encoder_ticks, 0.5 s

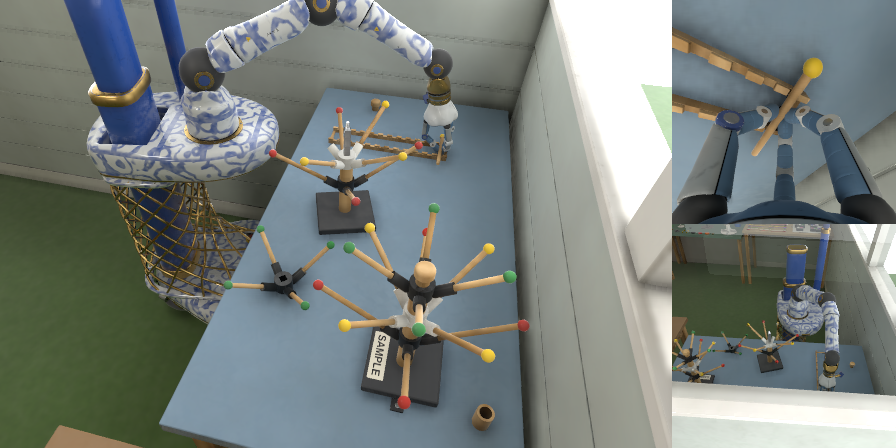R joints -21 61 -29 64 28 49 2, 707 55 24, 21 -4 -98, 96 -17 21, 4, tips 0 -15 147, 5 5 145, -6 5 144. Torso joints 457. Base. Camera 469 -1070 819, -4 70 -71, 100 7 1
1809,2737,1717,2780,2366,2611,2065,4,0,-15,147,5,5,145,-6,5,144,457,0,0,2048

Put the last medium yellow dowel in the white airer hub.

1801,2678,1692,2792,2359,2686,2025,3,0,3,137,-12,-7,132,10,-6,132,457,0,0,2048
